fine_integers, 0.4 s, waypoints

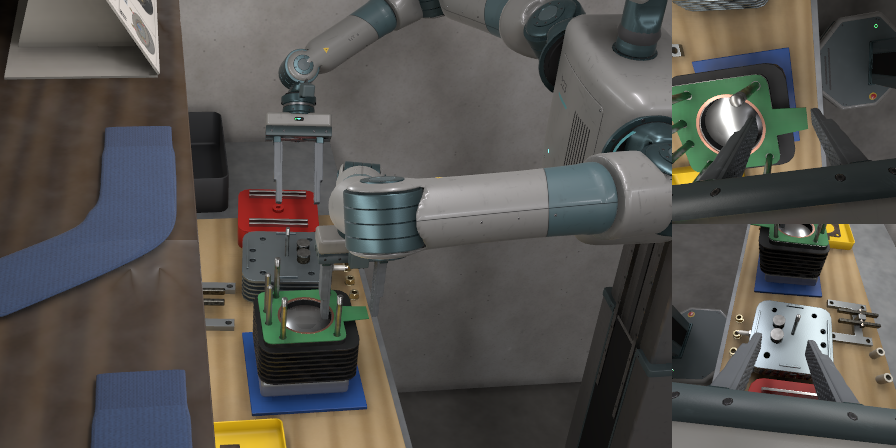R 513 -333 162, 7 71 -70, 100 -10 0, 62. L 466 -2 153, 0 0 -100, -100 0 0, 76. Base. Camera 796 1455 1394, -16 -80 -58, -99 15 6
51346,-33345,16177,-18518,-16797,-7695,6238,46568,-168,15316,22228,-22146,34,7550,0,0,0

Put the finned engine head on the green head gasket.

51338,-33362,16180,-18526,-16771,-7715,6238,46562,-174,19765,22224,-22153,59,7550,2,-4,-4
